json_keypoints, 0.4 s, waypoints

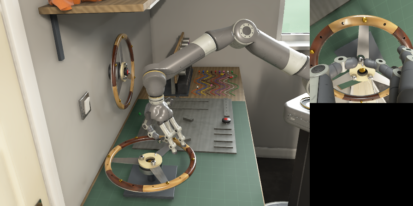R 661 -311 166, -2 3 -100, -26 97 3, 13, tips 0 -21 158, 30 96 176, 0 16 160, -30 95 176. Base. Camera 1310 634 879, -50 -75 -43, -81 58 -6
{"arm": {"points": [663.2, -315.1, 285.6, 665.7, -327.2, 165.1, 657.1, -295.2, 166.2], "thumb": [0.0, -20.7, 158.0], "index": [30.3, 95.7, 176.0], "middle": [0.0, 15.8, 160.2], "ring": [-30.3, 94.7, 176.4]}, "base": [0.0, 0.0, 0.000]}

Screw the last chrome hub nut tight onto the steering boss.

{"arm": {"points": [703.7, -292.3, 267.6, 706.8, -298.8, 147.4, 697.8, -281.0, 147.9], "thumb": [0.0, -14.8, 154.9], "index": [30.3, 95.4, 176.2], "middle": [0.0, 7.7, 156.1], "ring": [-30.3, 94.4, 176.6]}}
